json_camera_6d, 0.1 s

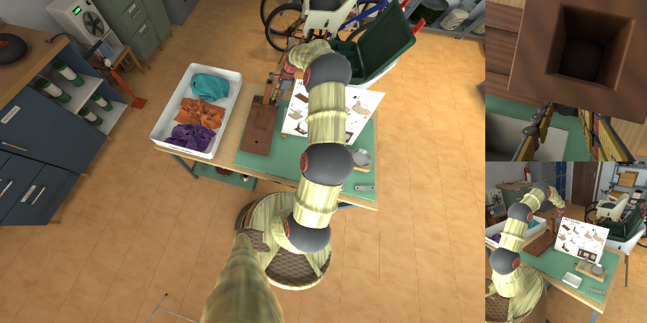R 206 -375 994, -13 40 91, -5 -92 40, 39. Base. Camera 1678, 0 -36 -93
{"arm": {"position": [0.206, -0.375, 0.994], "rotation": [-0.990, -0.010, -0.138, -0.046, -0.916, 0.399], "gripper": 0.039}, "base": [0.000, 0.000, 0.000]}

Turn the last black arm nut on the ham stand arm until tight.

{"arm": {"position": [0.206, -0.375, 0.993], "rotation": [-0.846, 0.431, -0.314, -0.518, -0.805, 0.289], "gripper": 0.039}, "base": [0.000, 0.000, 0.000]}
